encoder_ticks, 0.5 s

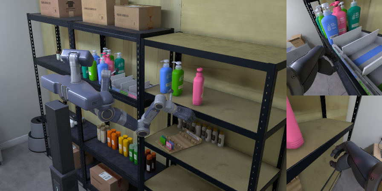R joints 21 59 37 105 -12 -98 14, 462 -551 369, 62 7 -78, 30 -94 16, 13, tips 15 33 124, 24 61 125, 6 60 125, -10 40 66, -21 39 59. L joints -48 62 44 112 -82 -87 39, 492 278 353, 44 10 -89, -16 -97 -19, 13, tips 15 -32 125, 24 -61 126, 6 -61 125, -10 -40 66, -21 -39 59. Torso joints 832. Base. Camera -819 -1490 1139, 64 67 -37, 72 -69 0
2287,2717,2474,3244,1911,934,2205,13,15,33,124,24,61,125,6,60,125,-10,40,66,-21,39,59,1496,2756,2553,3324,1112,1060,2491,13,15,-32,125,24,-61,126,6,-61,125,-10,-40,66,-21,-39,59,832,0,0,2048

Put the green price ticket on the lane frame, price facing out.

2287,2717,2474,3244,1911,935,2205,13,15,33,124,24,61,125,6,61,125,-10,40,67,-21,39,59,1337,2519,2685,3377,1215,1051,2594,13,15,-32,125,23,-61,126,6,-61,125,-10,-40,66,-21,-39,59,832,0,0,2048
